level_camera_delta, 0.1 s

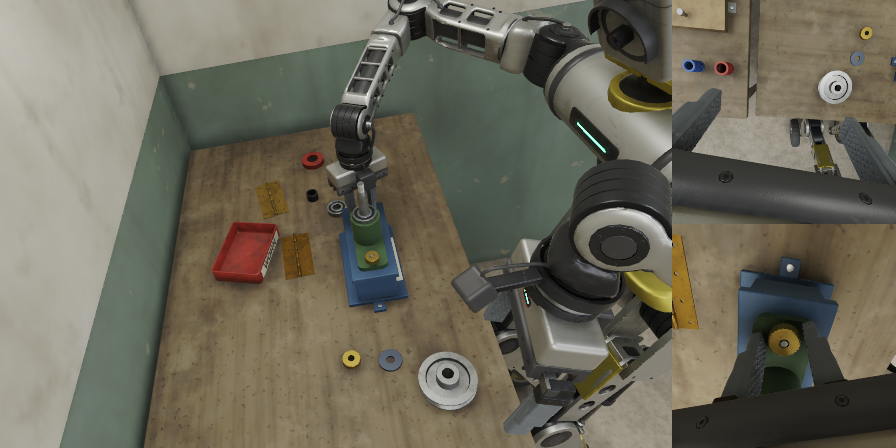R -49 759 783, 0 100 -4, 89 1 46, 35. L 103 481 258, -27 96 1, 4 0 100, 110. Base. Camera 1648, -10 71 70, 99 14 0

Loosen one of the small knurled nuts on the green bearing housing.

R500500500500554498500 L500500500
